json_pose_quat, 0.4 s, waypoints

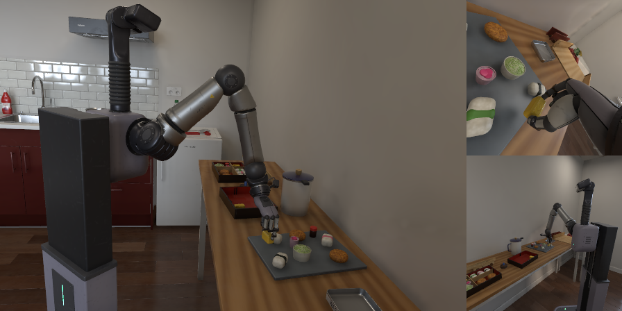R 248 -471 83, 1 1 -100, -49 -87 -1, 26, tips 13 13 104, 12 65 105, 5 36 59, -8 34 52. Base. Camera -579 -908 557, 79 56 -25, 59 -80 7
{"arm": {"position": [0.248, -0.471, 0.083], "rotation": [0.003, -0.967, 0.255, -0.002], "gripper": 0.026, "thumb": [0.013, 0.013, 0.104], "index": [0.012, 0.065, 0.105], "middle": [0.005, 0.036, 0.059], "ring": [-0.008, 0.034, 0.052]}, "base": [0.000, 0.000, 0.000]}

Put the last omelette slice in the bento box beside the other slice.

{"arm": {"position": [0.329, -0.362, 0.125], "rotation": [0.000, -0.999, 0.052, 0.001], "gripper": 0.011, "thumb": [0.013, 0.016, 0.104], "index": [0.013, 0.062, 0.105], "ring": [-0.008, 0.034, 0.053]}}
